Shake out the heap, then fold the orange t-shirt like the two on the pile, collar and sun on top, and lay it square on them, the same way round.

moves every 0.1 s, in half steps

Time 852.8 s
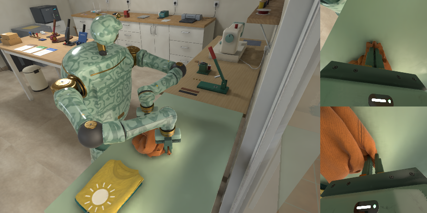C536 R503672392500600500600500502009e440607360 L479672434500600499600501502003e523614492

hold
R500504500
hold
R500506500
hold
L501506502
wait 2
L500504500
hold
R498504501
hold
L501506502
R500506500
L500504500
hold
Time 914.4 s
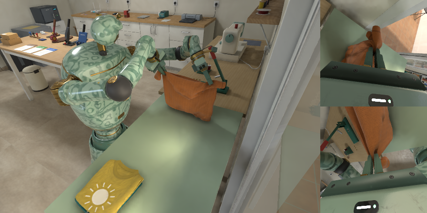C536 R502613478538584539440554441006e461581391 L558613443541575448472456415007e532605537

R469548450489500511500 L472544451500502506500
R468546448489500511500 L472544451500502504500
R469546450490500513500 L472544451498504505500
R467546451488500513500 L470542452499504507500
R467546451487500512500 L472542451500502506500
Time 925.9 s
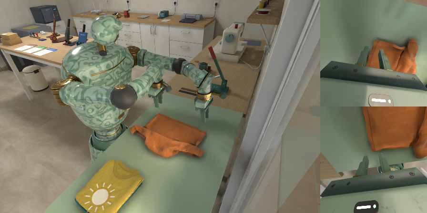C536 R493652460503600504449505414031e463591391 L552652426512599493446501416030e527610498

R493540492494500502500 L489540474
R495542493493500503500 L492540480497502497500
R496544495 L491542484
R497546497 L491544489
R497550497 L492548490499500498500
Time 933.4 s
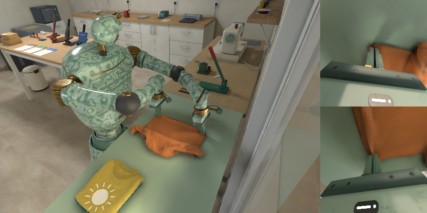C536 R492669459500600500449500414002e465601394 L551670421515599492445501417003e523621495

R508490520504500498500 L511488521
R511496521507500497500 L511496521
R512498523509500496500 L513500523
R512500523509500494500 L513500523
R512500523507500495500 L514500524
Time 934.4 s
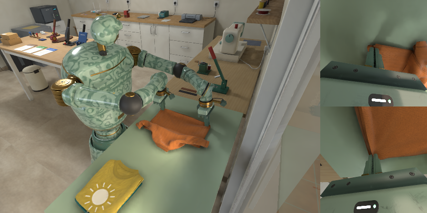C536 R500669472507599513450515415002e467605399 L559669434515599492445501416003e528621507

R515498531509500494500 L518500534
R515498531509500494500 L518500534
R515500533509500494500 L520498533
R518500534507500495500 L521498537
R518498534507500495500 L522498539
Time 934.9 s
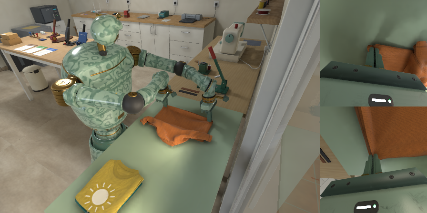C536 R504669481511597519451522416002e469607404 L565669444514599492445501416003e529621514

R518498534509500494500 L522498539
R515500533509500496500 L519500537
R511500521 L512500523
hold
R498498501
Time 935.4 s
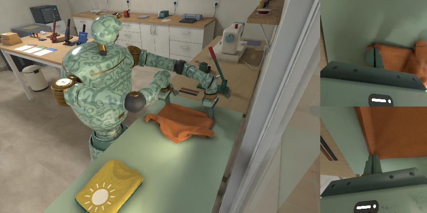C536 R507669486514596524451527417002e469610409 L568669450514599492446501416003e530622520

hold
hold
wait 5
R497496499 L497494499499498498500
R494476490501500497500 L492474490497498497500
R487452479503502497500 L486452482495498493500
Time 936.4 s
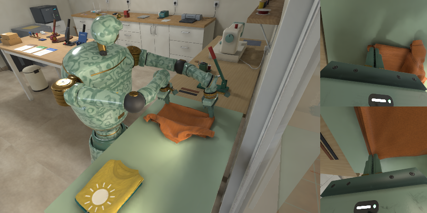C536 R507667485514596524451528417002e469608407 L568667449515598491446501416003e530621520

R485442474504502498500 L481440475495498493500
R485442474504500498500 L481438475495498493500
R485442474503500497500 L483440474493498494500
R483442474503500497500 L483442474493498492500
R484442476503500497500 L483440474491498493500
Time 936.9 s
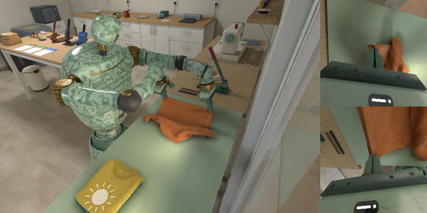C536 R503649477518595527452532419002e466600397 L563650441523596485448499415003e531614518

R486442476503500497500 L483440474491498495500
R486440476502502495500 L486440476490498496500
R486440476502502495500 L486438476489498494500
R486440476502500495500 L486438476491498493500
R484442476503500497500 L485440474491498493500
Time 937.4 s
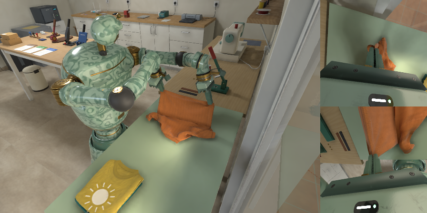C536 R499633471523593529453537420002e462592389 L559633435529593477449494414003e532606516

R484442476505502496500 L485440474490500496500
R484442476504502494500 L483440474490500496500
R483442474502500495500 L485442474491498493500
R485440474500500496500 L485440474491498493500
R485440474500502496500 L482440473489498494500
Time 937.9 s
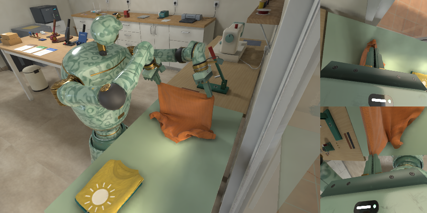C536 R495619464527591531453541421002e457584381 L555619428533589469450489414003e531599511

R483440474500504494500 L482438473486498493500
R482438473501504493500 L482436473486498493500
R482436473500502494500 L485436474486498493500
R484436472500502494500 L484436472486496493500
R484438472500502494500 L482436471486496493500
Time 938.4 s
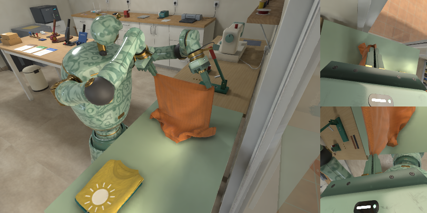C536 R490601456534589530454544423002e449575376 L551600420540582459451481415003e529591507

R482440471500502494500 L481438469486498493500
R482444471500502494500 L481442469486498493500
R481448469500504494500 L481448469484498493500
R480452467500504494500 L480452467484498493500
R479460463500504494500 L476456462487498494500
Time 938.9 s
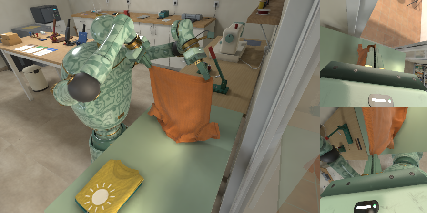C536 R485586447540587529454546424002e440568371 L545586411546573449451473417002e526584501

R475464460497502493500 L475462460487496494500
R473468455493504494500 L473468455485496495500
R472468451491504495500 L472468451483496496500
R469470446491504495500 L468470448482496499500
R466474443491504495500 L466474443482498499500
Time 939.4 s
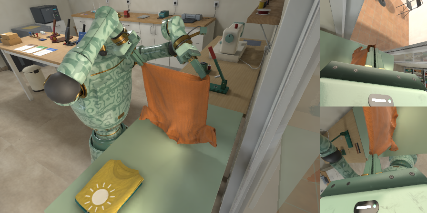C536 R478578434546586522454544423002e428564364 L538578397549564442453463420002e521581492

R465480441490506496500 L465478441484496498500
R466486443490506496500 L466484443484496498500
R466492443490504496500 L466490443485498500500
R466496443488504496500 L466496443486498502500
R468500442486504497500 L466498443486498503500
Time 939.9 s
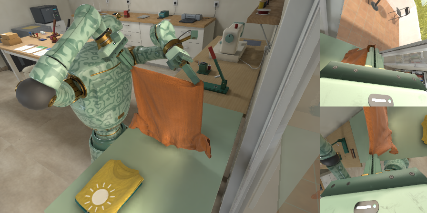C536 R468576418550586511453538420002e413564357 L528575381551556435456452424002e513580480

R466502443486504497500 L465500445486498503500
R466504443486504497500 L465504445486498503500
R467504446488504496500 L467506446486498503500
R480502467491502499500 L480504467
R494500490 L494500490496500500500
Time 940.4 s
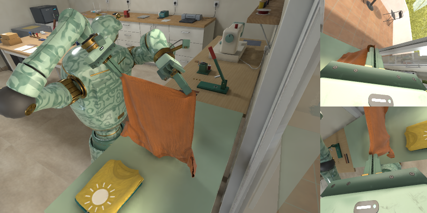C536 R461577406552585502452532418002e399567353 L521576369551551431458444428002e505581471

hold
L502500504
hold
R500516506503500501500 L500516504503500501500
R505546513504498505500 L506544510505502502500
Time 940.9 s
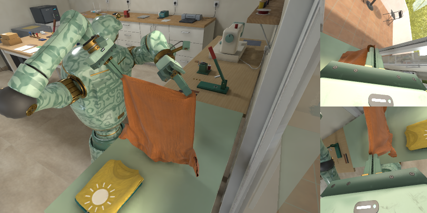C536 R461580407551586502451531418002e400567353 L521579370550551430458444428002e506582472

R510562520506496509500 L511562517508504503500
R512560523506496509500 L515564522510504503500
R513554532506496509500 L516556530513504501500
R518548540504496509500 L518548538515504500500
R523544547504496509500 L524544544516504502500
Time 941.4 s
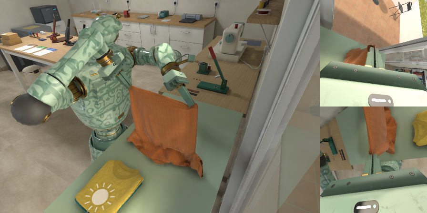C536 R466595414543590508451531418002e408573352 L526595377547560435456452424002e514590478

R527542550506498509500 L528542549516504502500e530512537
R527542551506498509500 L527540551516506502500
R526540552506496509500 L528540553516506502500
R525540550506496509500 L527542551516504502500
R526542548505496507500 L526544548517504504500
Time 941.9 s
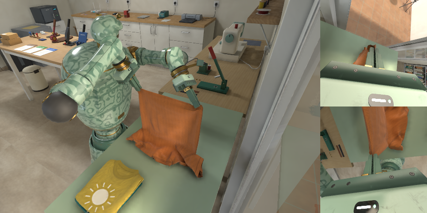C536 R474607428535593513451530418002e425575357 L534606391543570442453463420002e522595488

R525544546504498505500 L525544546519504503500
R523544545505498507500 L524544544519502503500
R523544545505498507500 L524546544517502504500
R524544544504496505500 L523546545517504504500
R523544547504496505500 L523544547517504504500
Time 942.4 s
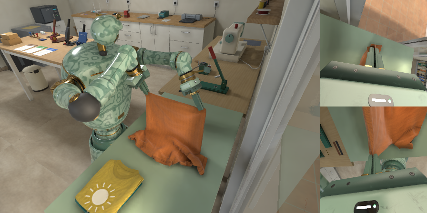C536 R480618439530594517451530418002e439581363 L540618402539579452452473417002e526599496

R523544545505498507500 L525544546517502504500
R523546545505498507500 L524544544517502504500
R524544544504498505500 L524544544517504504500
R523544545504498505500 L523546545517502504500
R523544545504498505500 L523546547515500505500
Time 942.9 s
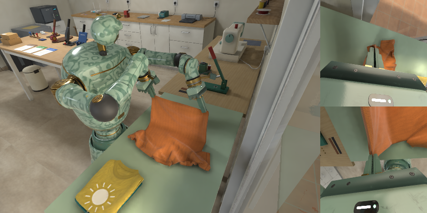C536 R488632452523595522451531418002e451589372 L548632415534587465450485415002e529604504

R524544544503498503500 L524544544515502505500
R524544544503498503500 L524546544515502505500
R523544545504498505500 L524546544515500505500
R522544543 L523546545515500505500
R523544545502498504500 L523544545515500505500
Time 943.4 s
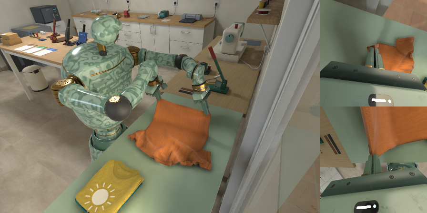C536 R495644464519595524451531418002e459597382 L555645427529593477450494414002e530609510

R523544545504498505500 L525542546513500506500
R523542545 L525544546513502506500
R525542546503500501500 L525542546511502506500
R525542546 L523540547509500507500
R525540546500500500500 L524540549507500508500
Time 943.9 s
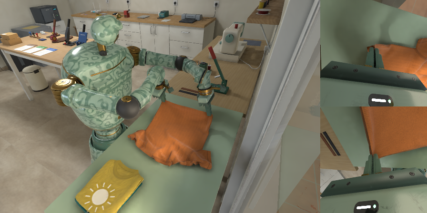C536 R502657476516595526451531418002e465605394 L562656440523596486449500414002e531613516

R526538548 L526540548506500509500
R526538548 L526540548506500509500
R526538548 L526538548506500509500
R526538548 L526538548506500509500
R519526536 L519528536
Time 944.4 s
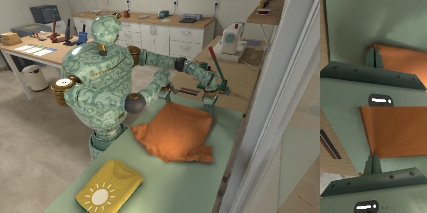C536 R508666488516595526451531418002e469611408 L569666451515598491449500414002e531618523

R507510517 L507512517
hold
hold
L500498500
R500500500
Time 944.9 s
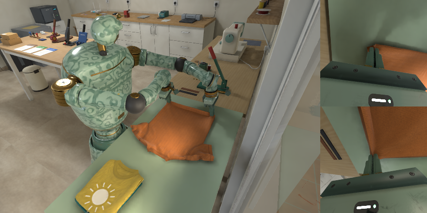C536 R510668490516595526451531418002e469612411 L570668453515598491449500414002e531619524

R501506502497500503500 L502502504
R503510503491498506500 L502508506
R504512505488498507500 L504510509
R502514504488500507500 L504510509
R501508502
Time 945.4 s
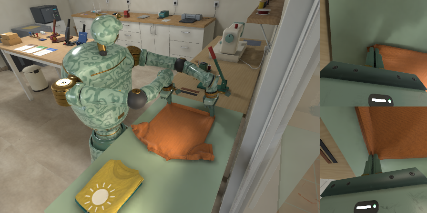C536 R510671490511598519450522416002e470611417 L571671455515598491449500414002e530620525

hold
R500498500498500501500
hold
R498500501
L498500501
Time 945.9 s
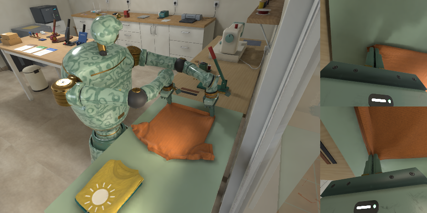C536 R511671490510598518450521416002e470611418 L571670455515598491449500414002e530620525

hold
R499498503500500500513
R500498504
R503498507500500500518
R504500509
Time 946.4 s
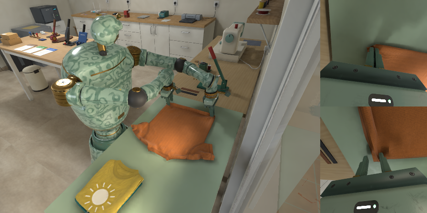C536 R511671492510598518450521416031e470611419 L570671455515598491449500414002e530620525

R504500509
L500498500
hold
hold
hold
R499460498501500497500
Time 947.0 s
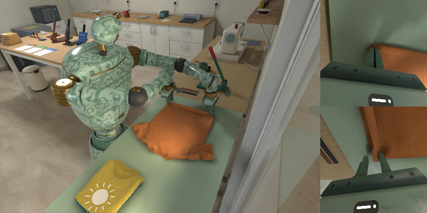C536 R511670492510598518450521416031e470611420 L571671455515598491449500414002e530620525

R500424496501500497503
R503428486496498495500
R505452474493496492500
R509464453490494491500
R513468436489494489500
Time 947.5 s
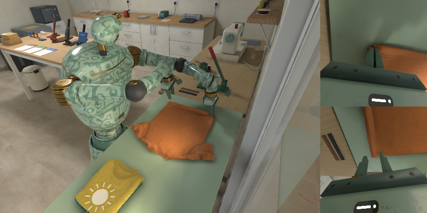C536 R513655484516598513454519413034e470600415 L571671455515598491449500414002e530620525

R517470420489496489500
R518474406487496490500
R521476397487494490500
R523480391489494489500
R527484390489496489500
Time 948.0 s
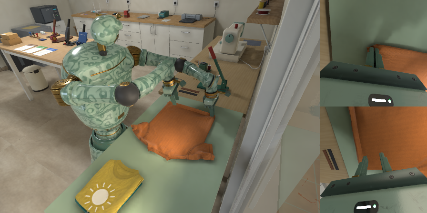C536 R519648458526596504460515409034e466592397 L571671455515598491449500414002e530620525

R529486391487496490500
R531488395487496490500
R531492401487494490500
R532496409487494490500
R534498415487494490500
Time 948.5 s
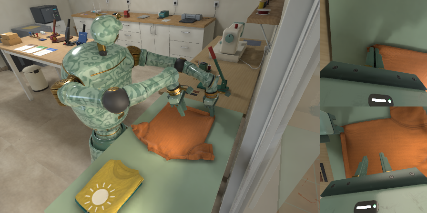C536 R527647431535594495466508406034e459589383 L571671455515598491449500414002e530620525

R536500418488494492500
R539504420488494492500
R541508421486494493500
R541510421486492493500
R544510422488492492500
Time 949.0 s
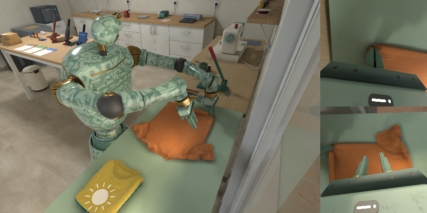C536 R538649408541590487473499404034e455590377 L571671455515598491449500414002e530620525

R546514421488494492500
R548518422488494492500
R547518429488494492500
R529510456491496495500
R510502487497498497500
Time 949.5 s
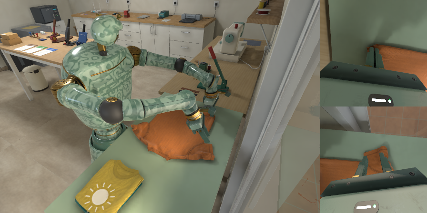C536 R548653391546587482478492403034e456595377 L571671455515598491449500414002e530620525

R501498502
hold
R500502500
R500514496504498500500
R501528491507494501500
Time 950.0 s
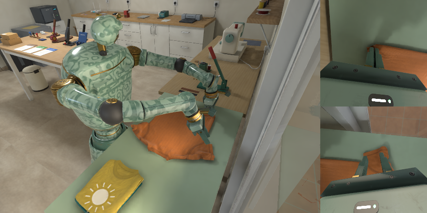C536 R548655391547587484479493402034e456597376 L571670455515598491449500414002e530620525

R503536490510492503500
R505538491510492503500
R506538493508494503500
R507538495505496502500
R508536499
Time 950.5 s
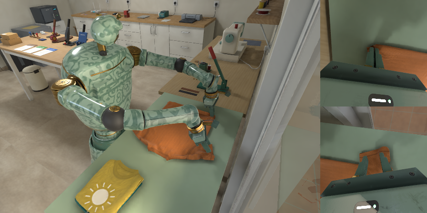C536 R550666389545589493485500401034e456605377 L571671455515598491449500414002e530620525

R508534499
R504520498
R500506500
hold
hold
hold
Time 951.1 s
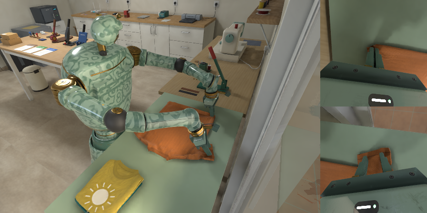C536 R551670389545589493485500401034e457608378 L571671455515598491449500414002e530620525

R500500500
R500502500
R502504499
R502504499
R501504502
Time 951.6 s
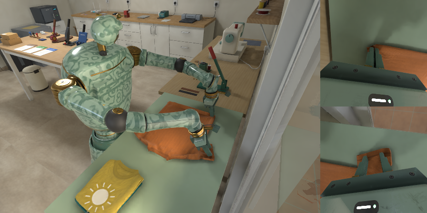C536 R552671389545589493485500401034e457609379 L571671455515598491449500414002e530620525

R500502500
R502502499502500499497
R502504499502500499496
R500504500500500500500
R500504500500500500503
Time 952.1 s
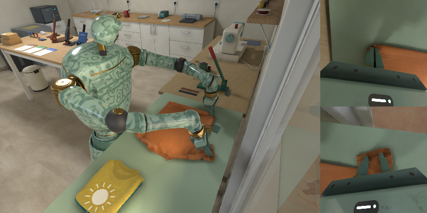C536 R552671388545589493485500401030e458609379 L570670455515598491449500414002e530620525

hold
hold
R500504500
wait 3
R500504500500500500490
hold
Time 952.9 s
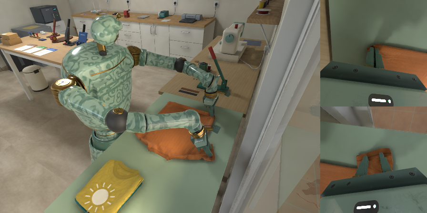C536 R552671389546589493485500401032e458609380 L570670455515598491449500414002e530620525

hold
hold
R500506500500500500490
R500506500500500500490
hold
R498504501501500502500
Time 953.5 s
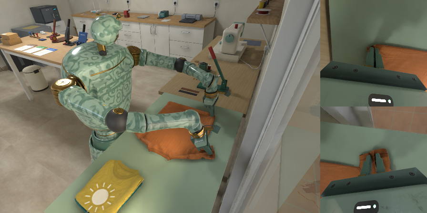C536 R552671389546589493485500401014e458609380 L570670455515598491449500414002e530620525

R498504501501500502493
R500506500500500500493
hold
hold
hold
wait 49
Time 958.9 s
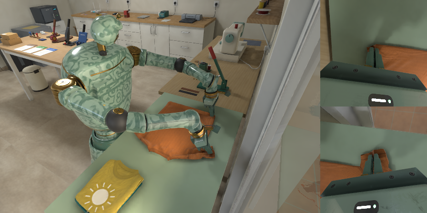C536 R552671389546589493485500401005e458609380 L570670455515598491449500414002e530620525

R494484502498504496500 L498492501495500493500
R491464504496510491500 L499484503492500486500
R488452507497512486495 L495480504491500482500
R484452509497510486500 L493482505491500482500
R479458511495510489500 L493484505491500484500
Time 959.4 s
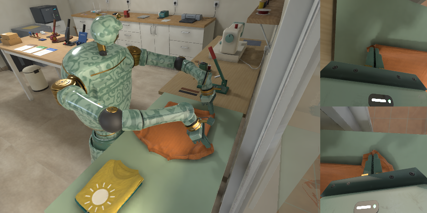C536 R550662390553583486477499403003e454604374 L570667456528595484449500414002e530621532

R474462515495510489500 L493486505491500484500
R471466518495510489500 L491486506491500484500
R469468519495510489500 L490486506491500484500
R467472520495510489500 L488488507492500486500
R465478521496510491500 L488490507492500486500
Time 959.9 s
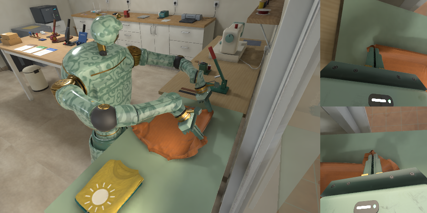C536 R541653395560576477467497405003e450597369 L567663457541588476449500414002e529622540

R463480521496510491500 L488492507492498486500
R461482522496508491500 L488494507492500486500
R461486522496508491500 L488494507492500486500
R460492523496510491500 L488494507492500486500
R460494525496510491500e504472509 L489496509492500486500
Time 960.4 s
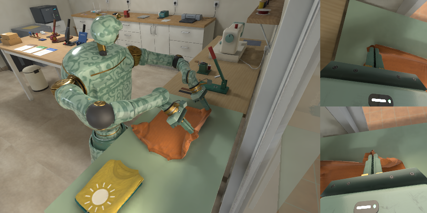C536 R531650401565570469459498409003e448593368 L564662459552580469449500414002e527623547

R460498525496508491500e507460517 L486498508492500486500
R460502525496510491500e512460523 L486500508492500486500
R460504523496510491500e516464530 L488500507491500484500
R461510522494510491500e520456539 L489502509491500484500e491506521
R462514524494510491500e524446555 L488504507492500486500
